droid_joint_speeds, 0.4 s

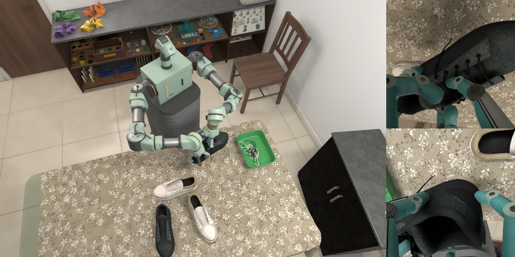R joints 105 38 -101 94 -99 96 -9, 517 -162 244, -5 19 -98, -83 -55 -7, 88, tips 0 -46 146, 43 24 146, -53 29 146. L joints 84 2 -61 83 134 -137 40, 497 -74 275, -1 -18 -98, -2 98 -18, 9, tips 0 0 146, 16 -10 109, -17 -9 108. Torso joints 339. Base. Camera 994 -568 1564, -41 32 -85, 64 77 -1

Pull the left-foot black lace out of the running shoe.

[0.00, 0.00, 0.00, 0.00, 0.00, 0.00, 0.00, 0.49, 0.000, 0.000, 0.000, 0.000, 0.000, 0.000, 0.000, 0.000, 0.000, -0.09, -0.01, 0.12, 0.03, -0.12, 0.08, -0.07, 0.93, 0.000, 0.000, 0.000, 0.000, 0.000, 0.000, 0.000, 0.000, 0.000, 0.000, 0.000, 0.000, 0.000]
